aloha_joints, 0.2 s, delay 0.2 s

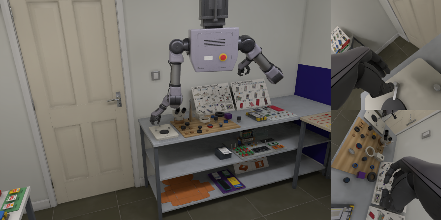R joints 11 44 126 66 -95 -60, 459 -352 1213, 34 -25 -91, 11 97 -22, 4, tips 15 33 108, 22 60 109, 5 44 74, -11 40 66, -27 38 59. L joints -8 4 78 -33 -85 113, 299 410 873, -3 2 -100, 27 -96 -3, 22, tips 15 -28 124, 22 -66 125, 5 -66 126, -11 -40 66, -27 -38 60. Torso joints 762. Base. Camera -1582 274 1639, 94 3 -33, 1 -100 -5
[-0.133, 0.062, 1.364, -0.582, -1.480, 1.968, 0.23, 0.015, -0.028, 0.124, 0.022, -0.066, 0.125, 0.005, -0.066, 0.126, -0.011, -0.040, 0.066, -0.027, -0.038, 0.060, 0.189, 0.774, 2.192, 1.150, -1.655, -1.052, 0.04, 0.015, 0.033, 0.108, 0.022, 0.060, 0.109, 0.005, 0.044, 0.074, -0.011, 0.040, 0.066, -0.027, 0.038, 0.059, 0.762, 0.000, 0.000, 0.000]

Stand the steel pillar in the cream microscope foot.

[-0.134, 0.063, 1.365, -0.583, -1.480, 1.968, 0.23, 0.015, -0.029, 0.124, 0.022, -0.066, 0.125, 0.005, -0.066, 0.125, -0.011, -0.040, 0.066, -0.027, -0.038, 0.059, 0.188, 0.773, 2.192, 1.149, -1.656, -1.052, 0.04, 0.015, 0.032, 0.109, 0.022, 0.061, 0.109, 0.005, 0.044, 0.074, -0.012, 0.040, 0.065, -0.027, 0.038, 0.059, 0.762, -0.067, -0.023, -0.112]
